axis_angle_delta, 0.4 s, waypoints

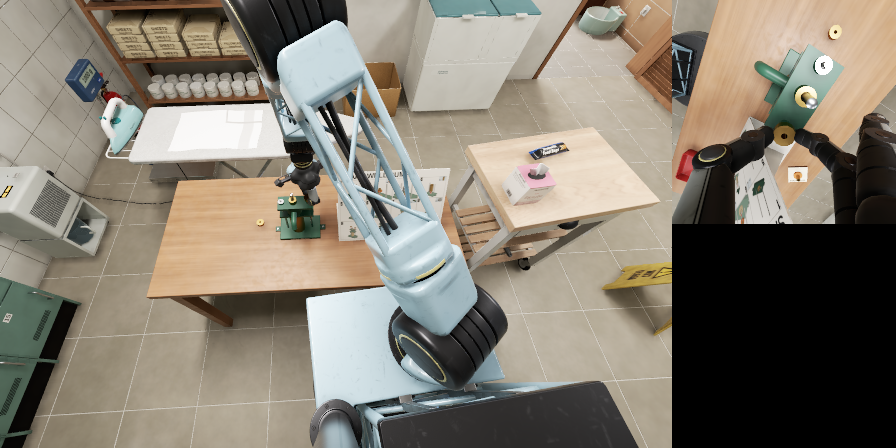R 607 207 1039, 1 0 -100, 93 36 1, 25, tips 0 -25 175, 30 109 170, 0 23 177, -30 115 165. Base. Camera 6 194 1881, 49 -7 -87, -15 -99 0

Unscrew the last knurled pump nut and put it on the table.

position: -0.1 0.0 0.0; rotation: -0.01 0.02 1.00 17.3; gripper: 2.7; thumb: 0.0 -0.1 0.0; index: 0.0 0.6 -0.4; middle: 0.0 0.1 0.0; ring: 0.0 0.5 -0.3
base: 0.0 0.0 0.0
